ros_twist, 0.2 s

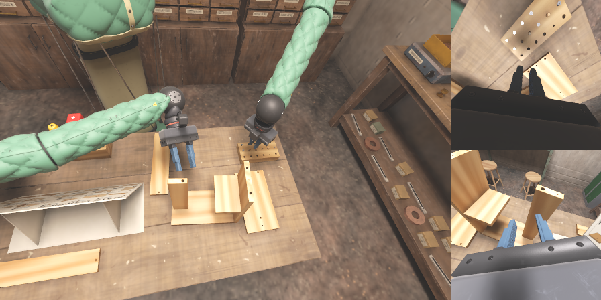R 674 -35 240, 84 -26 -48, -9 -93 35, 40. L 696 258 158, 0 0 -100, 99 17 0, 14. Base. Camera 950 -182 868, -35 39 -85, 58 80 13

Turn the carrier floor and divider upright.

right_twist: {linear: {x: -0.008, y: 0.062, z: -0.086}, angular: {x: -1.03, y: -0.25, z: 0.91}}
right_gripper: {position: 0.040}
left_twist: {linear: {x: 0.000, y: 0.000, z: 0.000}, angular: {x: 0.00, y: 0.00, z: 0.00}}
left_gripper: {position: 0.014}
cmd_vel: {linear: {x: 0.000, y: 0.000}, angular: {z: 0.00}}
